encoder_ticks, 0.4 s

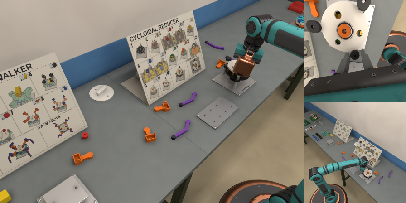R joints 3 -8 108 0 80 -133, 569 -23 106, 0 0 -100, -76 -65 0, 32. Base. Camera -38 772 741, 63 -36 -69, -43 -90 7
2078,1952,3273,2048,2963,532,32,0,0,2048

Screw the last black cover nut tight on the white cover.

2078,1952,3273,2048,2965,478,32,0,0,2048
